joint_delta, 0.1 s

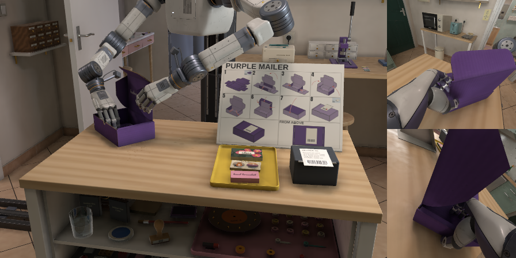R joints 45 11 -62 61 74 -55 -47, 549 41 17, -6 3 -100, 19 98 2, 65, tips 15 8 124, 21 85 125, 3 91 125, -13 86 121, -27 88 109. L joints 60 68 -94 101 123 -14 -3, 497 214 131, -13 -66 -74, -98 20 0, 31, tips 16 -29 125, 21 -82 126, 4 -69 125, -12 -64 122, -27 -65 109. Torso joints 798. Base. Camera 1351 1331 541, -65 -68 -34, -72 70 -1

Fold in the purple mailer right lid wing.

R505485484450489481504482t500513500i500493500m501495500r500501500l500500500 L503494500493500496502495t500495500i500500500m500500500r500505500l500505500 T499 B500500500
